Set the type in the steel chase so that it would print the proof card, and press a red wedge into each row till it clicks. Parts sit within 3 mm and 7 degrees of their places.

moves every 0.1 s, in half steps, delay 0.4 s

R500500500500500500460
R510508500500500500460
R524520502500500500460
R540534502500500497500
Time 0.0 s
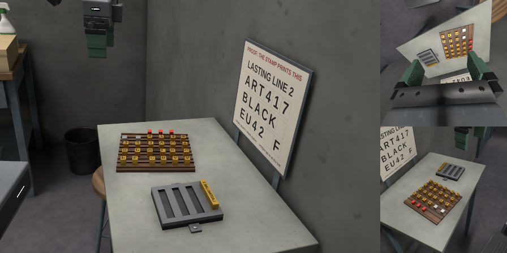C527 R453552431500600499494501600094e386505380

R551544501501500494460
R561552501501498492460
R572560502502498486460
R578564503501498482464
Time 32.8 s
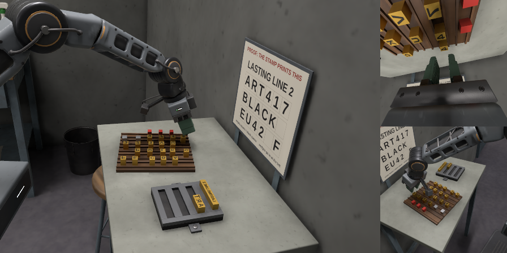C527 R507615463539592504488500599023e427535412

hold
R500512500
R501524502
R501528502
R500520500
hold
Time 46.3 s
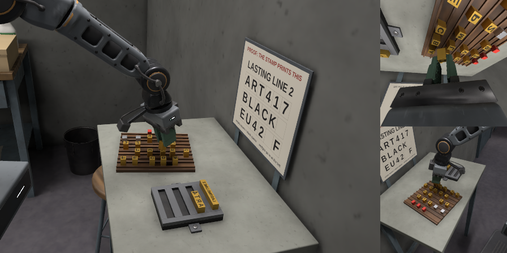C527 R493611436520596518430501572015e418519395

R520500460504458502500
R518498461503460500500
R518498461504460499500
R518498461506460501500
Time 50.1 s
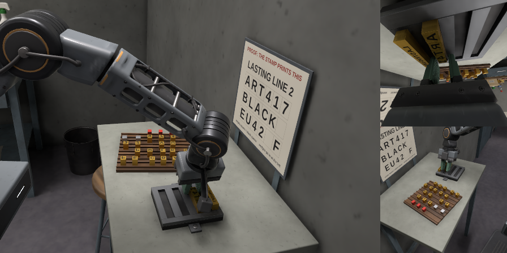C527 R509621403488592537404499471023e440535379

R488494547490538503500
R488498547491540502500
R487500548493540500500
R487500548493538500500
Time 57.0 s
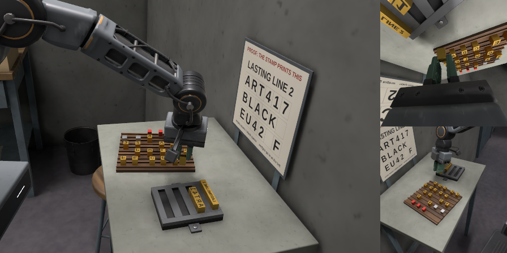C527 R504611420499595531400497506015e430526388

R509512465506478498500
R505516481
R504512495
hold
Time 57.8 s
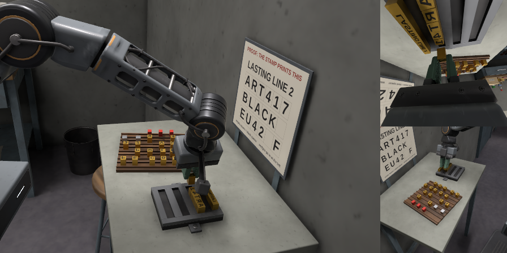C527 R508614407489592538404500471015e437531380

hold
R502514499
R502526499500498503500
R500528497
R500524497500500500500
R500518497
R502514496
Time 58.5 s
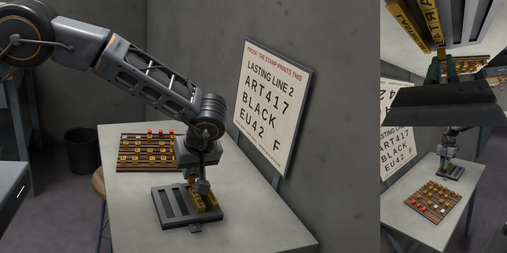C527 R508615407489592537404500471015e437532380

hold
hold
R500502500
hold
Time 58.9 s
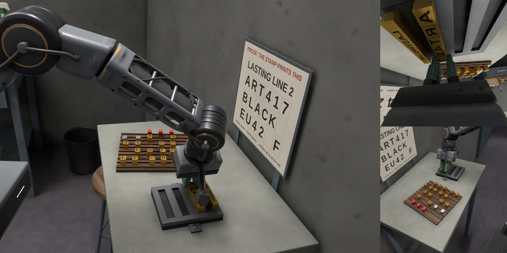C527 R508620406488592537404499471015e439534380

R500502500500500500510
R500502500500500500508
hold
hold
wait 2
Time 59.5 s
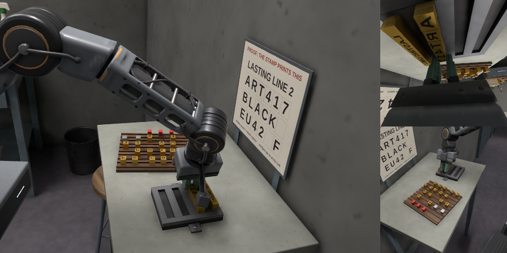C527 R508621406488592537404499471015e440535380

hold
hold
hold
R500488500
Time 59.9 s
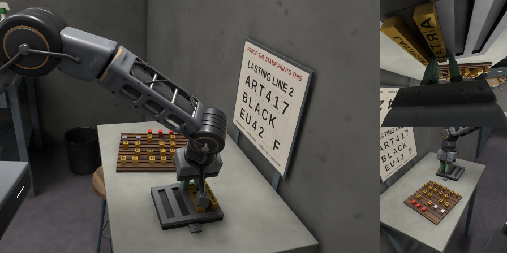C527 R508621406488592537404499471023e440535380

R498478501500502500500
R499474506496516501500
R499478511491530502500
R496482518490538503500
R493488520490538503500
R491492522491538502500
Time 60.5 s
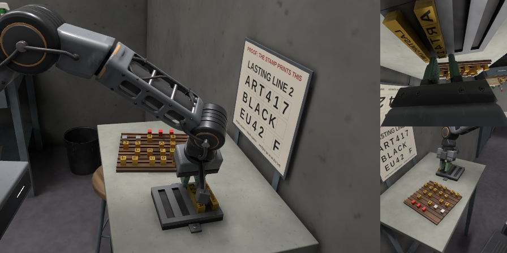C527 R508618406489592537404499473023e439534380

R491494522493540500500
R490496523493540500500
R491498522493538500500
R493498523494538499500
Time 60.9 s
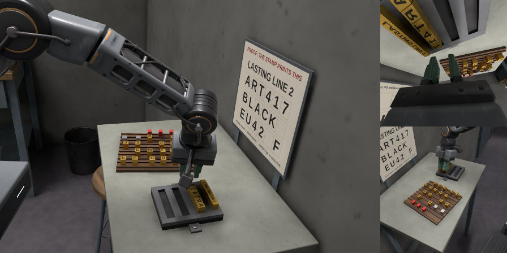C527 R507615410497595532400497499023e435529382

R491498522496540498500
R490500520496540498500
R490500520497540500500
R491500522499540498500
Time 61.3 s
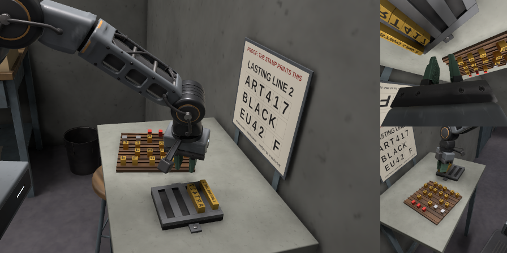C527 R505614414505596527404497528023e430525385

R490500520499540496500
R489498519499540496500
R489498519500540497500
R489500519502540496500
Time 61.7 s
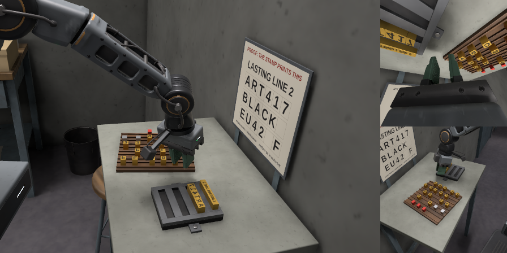C527 R503614419514597521416500555023e427523388

R489500519502540493500
R488498517502538493500
R486498518505538494500
R486500518505540494500
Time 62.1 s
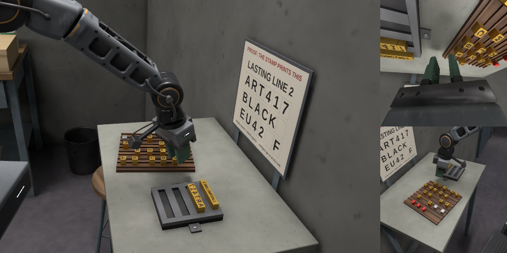C527 R501614423522596516436502577023e423521390

R488500517505540494500
R488502517507538492500
R488506517507536492500
R488510514504524495500
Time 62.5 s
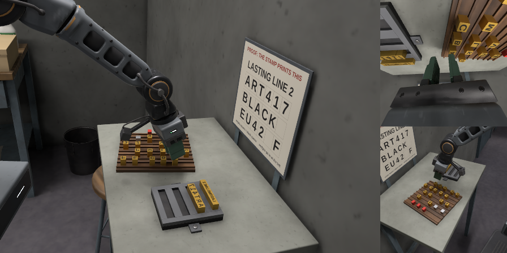C527 R499614427530595511457503590023e420519393

R491514512
R495512506
hold
hold
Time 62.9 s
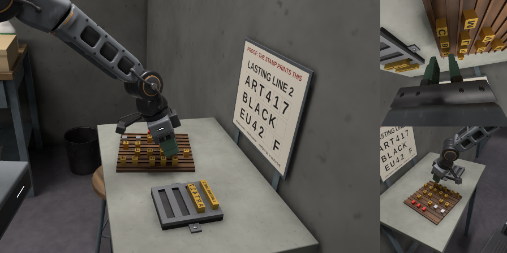C527 R496614430538593506484501599023e417518395

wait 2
R498512501
R497526500
R497528500
R500518500
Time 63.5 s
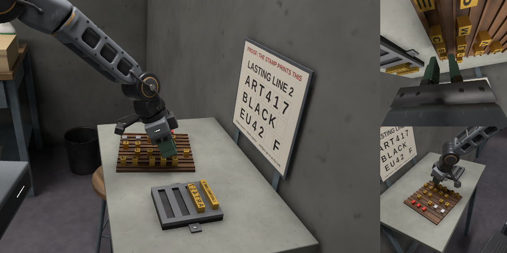C527 R495616432539592504488500599023e417519397

R500508500
hold
R500500500
hold
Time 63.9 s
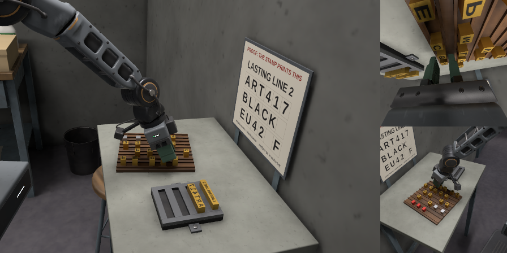C527 R495620432539592504488500599023e419520397

R500500500502500499477
hold
hold
hold
hold
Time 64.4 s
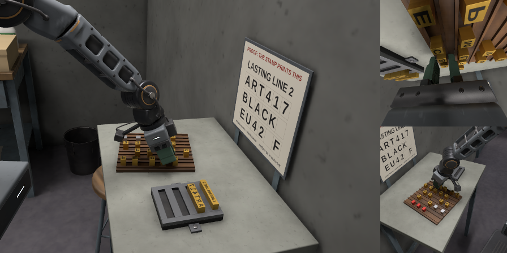C527 R495621432539592504488500599023e419520398

hold
hold
hold
hold
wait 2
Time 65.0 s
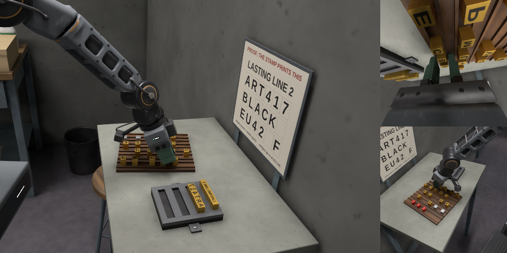C527 R495621432539592505488500599019e419520398

hold
R500482500
R500466500498498501500
R500460497496484505500
R504464492493470508500
R508472484495464509500
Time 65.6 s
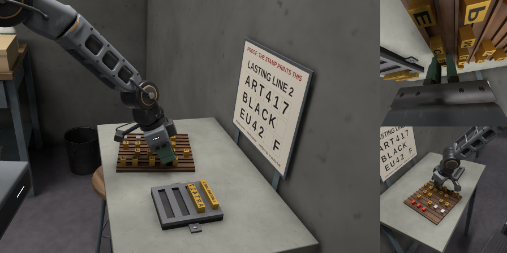C527 R495621432539592505488500599015e419520398

R509480475496462508500
R511488469495460506500
R512494466495460506500
R510498464495460506500
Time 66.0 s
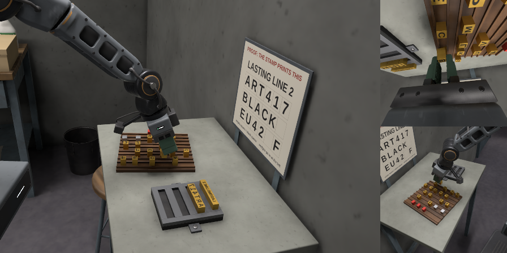C527 R495613431535594507474502596015e417518395

R509498465496460505500
R509500465498460504500
R509500465499460506500
R510500464501460504500
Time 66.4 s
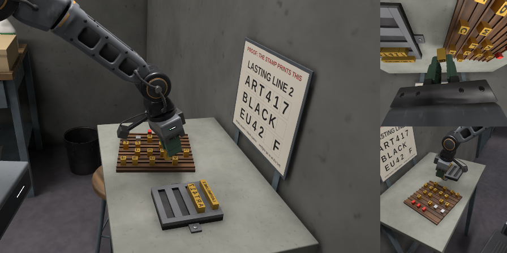C527 R497611424526596513448503585015e418517391

R508500464500460503500
R508500464501460502500
R508500464501460502500
R509500463504460502500
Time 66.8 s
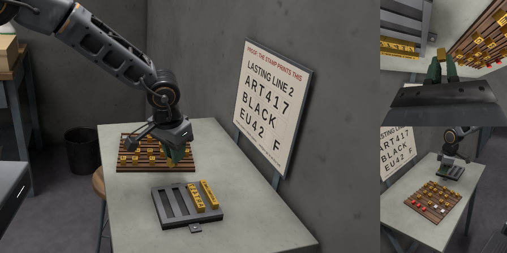C527 R499611417518597519425501566015e420518387

R508498461504460502500
R506498462504460499500
R506498462504460499500
R506500462506460501500
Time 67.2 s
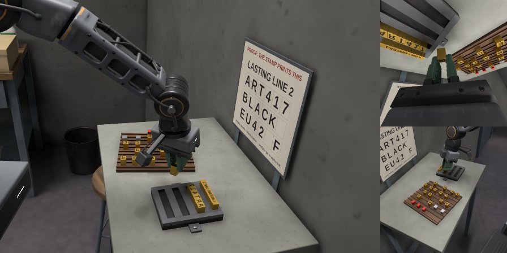C527 R501611410511597524411499545015e424520384

R508500461507460500500
R507500460509460498500
R507500460509462498500
R507504460510462497500
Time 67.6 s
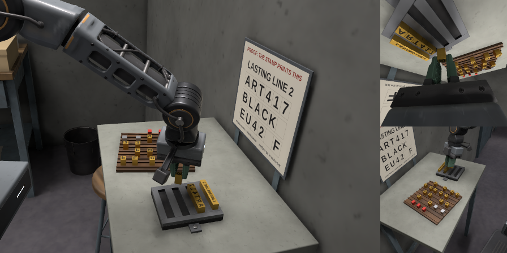C527 R502611402502596529401497517015e427522380

R508506461510464497500
R505512471506478498500
R504514482502492499500
R502510493
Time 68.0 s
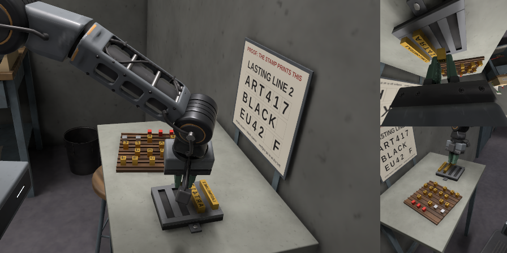C527 R504611393492593535401498484015e431525375

hold
hold
hold
hold
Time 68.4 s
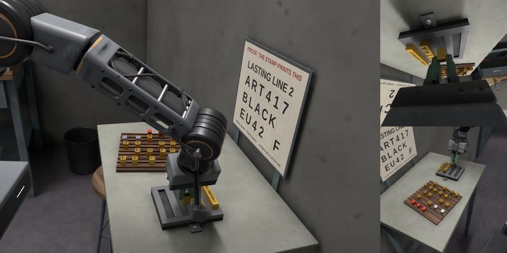C527 R505613387489592538404500471015e435529372

R500514500498500501500
R499528498500500503500
R500532497
R502526496
R500518497
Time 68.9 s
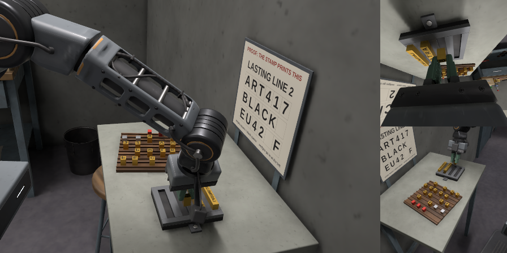C527 R505613387489592538404500471015e435529372

R500514497
hold
R502502499
hold
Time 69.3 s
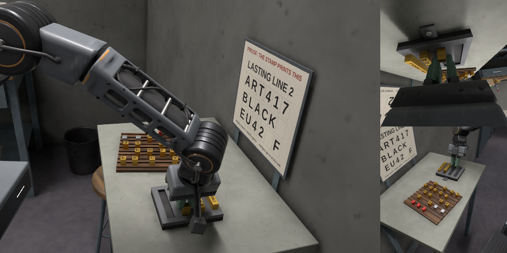C527 R505619387487592537404499471015e437532372

hold
R502502499499500498510
R502502499499500498508
hold
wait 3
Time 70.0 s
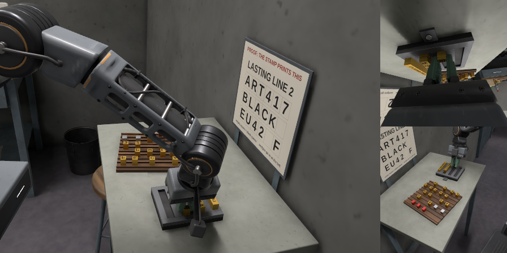C527 R505621387488592537404499471015e438532371

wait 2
R498480504
R496464508498502501500
R496464521496516501500
R494478535492530503500
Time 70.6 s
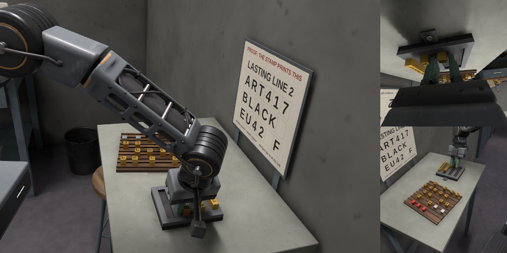C527 R505621386488592537404499471023e438532371

R493488543490536503500
R494494545491538502500
R494498545491540502500
R494498545491540502500
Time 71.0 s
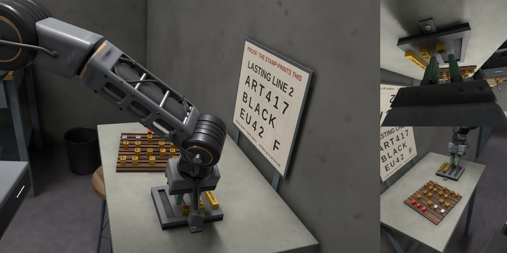C527 R505616388489593536403498475023e435529373

R493500546493540500500
R491500545494540499500
R492500542494538499500
R492500542496538498500
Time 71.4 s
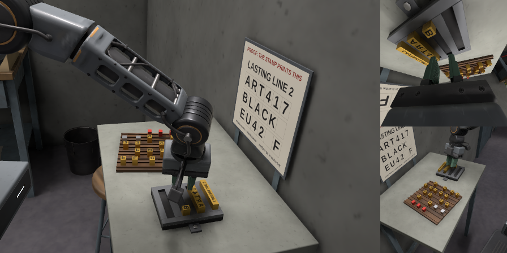C527 R503614398497595531400496503023e431525378

R493500543496540498500
R492498542498540497500
R492500542498540497500
R492500542500540497500
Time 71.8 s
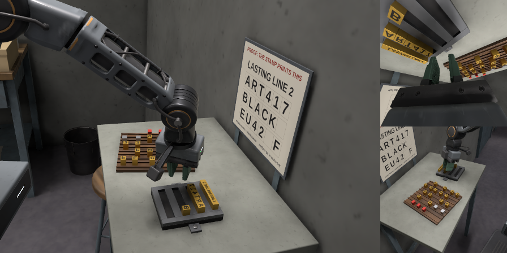C527 R502614407506596526405497532023e427522382

R490500540500540497500
R492498539499540496500
R490498540501540494500
R490500540504540495500
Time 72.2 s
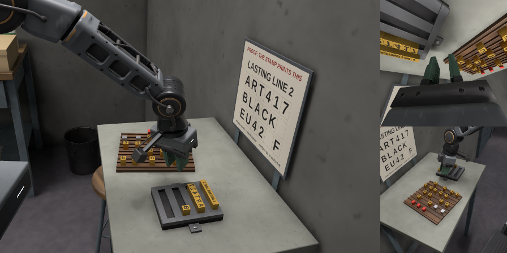C527 R500614416515597520419500558023e424520387

R489500539505540494500
R489498539505540494500
R489498539505540494500
R489500539505540494500
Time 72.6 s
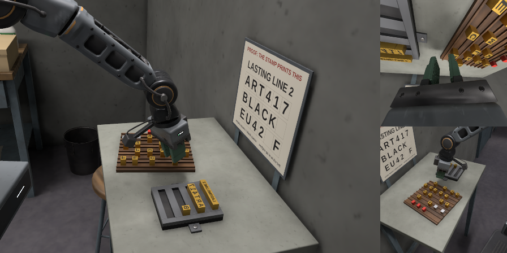C527 R498614425523596515439503579023e421519391

R488504537505540491500
R487506535507536490500
R489510529505522494500
R495514519
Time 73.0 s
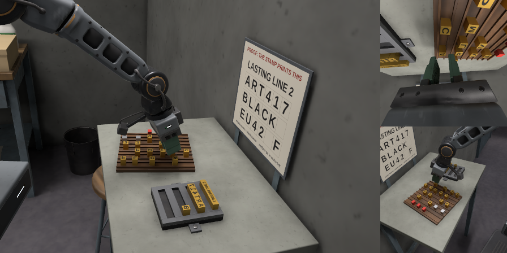C527 R496614432531595510461503592023e418519396

R499510508501502502500
R498504501
hold
hold
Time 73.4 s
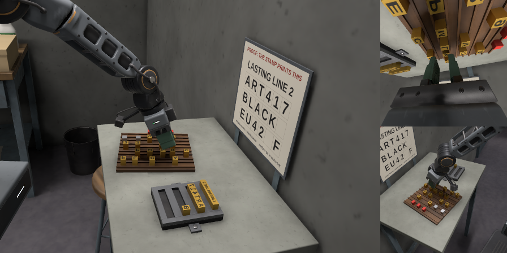C527 R494615440539592505487500599023e417520400

hold
R502510499
R502520499
R500524500
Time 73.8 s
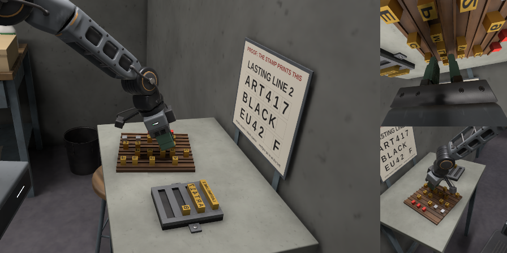C527 R493616442539592505488500599023e417520401

R500518500
R500510500
hold
hold
hold
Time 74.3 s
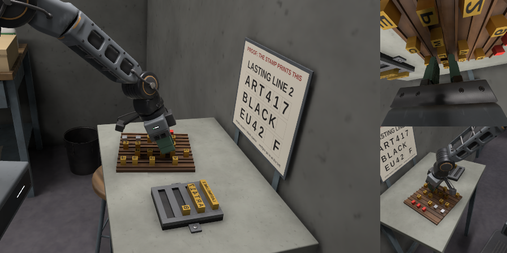C527 R494619441539592505488500599023e419521402

R500500500500502500477
hold
hold
hold
hold
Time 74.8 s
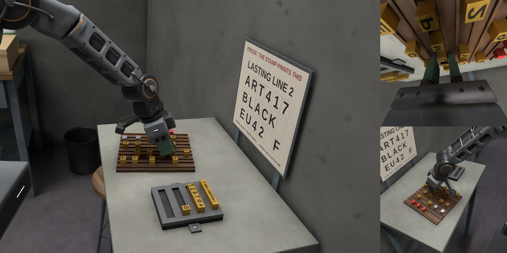C527 R493621441539592505488500599023e419522402

hold
hold
hold
R500480500
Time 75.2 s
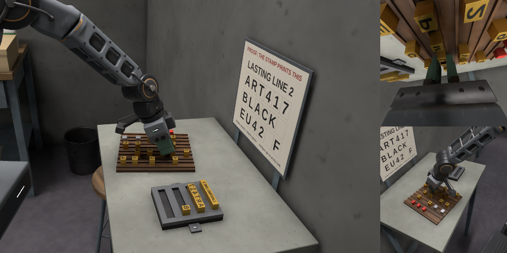C527 R493621441539592505489500599015e419522402

R499462498500496500500
R501456494497484502500
R505464486493470508500
R509474478495462509500
R510482470495460509500
R510490464495460506500
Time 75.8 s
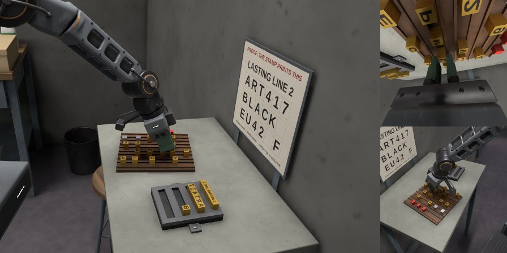C527 R493617441539592505488500599015e418520401

R512496463495460506500
R511500461496460505500
R511500461496460505500
R510500460496460505500
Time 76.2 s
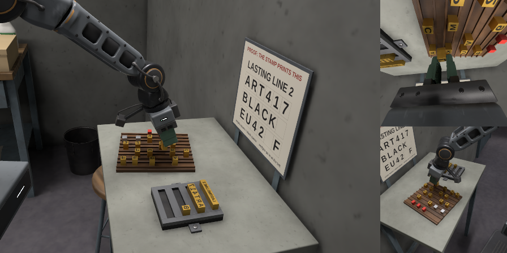C527 R494612438532594509467502594015e417518397

R510500460498460504500
R510500460501460504500
R508500461501460504500
R507500460501460502500
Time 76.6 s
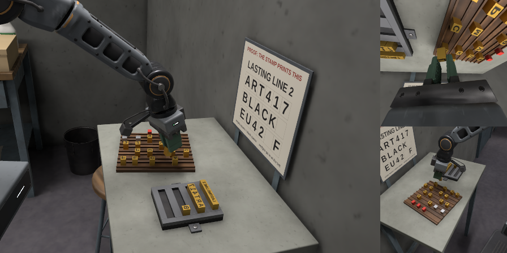C527 R497611430525596515441502581015e419518392

R508500458501460502500
R508500458503460500500
R508500458504460502500
R505498458506460501500
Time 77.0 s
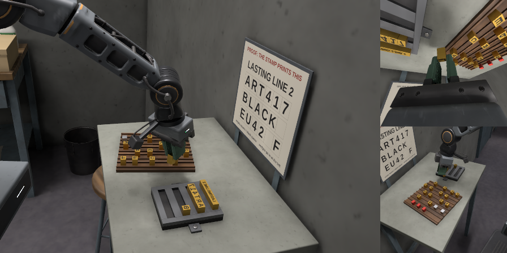C527 R499611422516597520420500561015e422519388

R507498457506460501500
R507500457504460499500
R507500457506460498500
R506500455509460498500
